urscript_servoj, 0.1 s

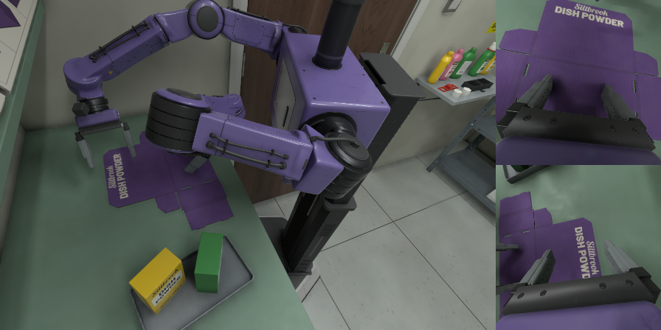R joints 113 -10 24 49 42 -82 105, 573 65 83, -26 53 -81, 93 37 -5, 94. L joints 105 0 63 118 27 113 106, 392 -6 21, 63 25 -74, 37 -93 0, 94. Torso joints 765. Base. Camera 278 560 616, -10 -67 -74, -99 4 10
servoj([1.9642, -0.1773, 0.4225, 0.8590, 0.7385, -1.4385, 1.8283]) # right
rq_move(0) # right
servoj([1.8355, -0.0049, 1.1063, 2.0576, 0.4660, 1.9698, 1.8454]) # left
rq_move(0) # left
set_torso([0.765])
set_base([0.000, 0.000, 0.0000])

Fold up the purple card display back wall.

servoj([1.9579, -0.1768, 0.4218, 0.8500, 0.7388, -1.4442, 1.8302]) # right
servoj([1.8263, -0.0022, 1.1046, 2.0538, 0.4670, 1.9620, 1.8463]) # left
set_base([0.000, 0.000, -0.0002])
